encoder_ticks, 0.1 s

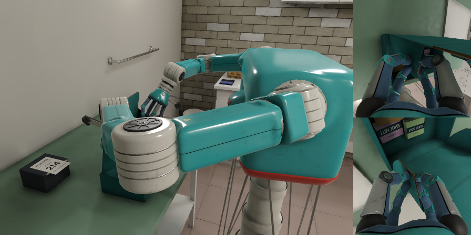R joints 62 54 -61 119 61 -60 50, 475 -110 196, 41 44 -80, 75 33 57, 16, tips 0 -15 123, 10 0 124, 0 14 123, -13 0 124. L joints 73 58 -74 105 -94 45 16, 509 121 194, 28 -53 -80, 60 -55 58, 11, tips 0 14 122, 11 0 120, 0 -10 120, -13 0 122. Torso joints 468. Base. Camera 183 787 605, 17 -90 -40, -98 -20 2
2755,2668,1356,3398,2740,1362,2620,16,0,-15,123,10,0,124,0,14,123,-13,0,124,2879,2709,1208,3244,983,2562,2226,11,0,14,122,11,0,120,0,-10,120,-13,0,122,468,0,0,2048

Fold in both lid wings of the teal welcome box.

2710,2662,1321,3491,2519,1342,2713,15,0,-14,122,4,0,122,0,12,122,-9,0,122,2814,2750,1198,3353,745,2469,2350,0,0,6,118,3,0,117,0,-3,117,-3,0,117,468,0,0,2048
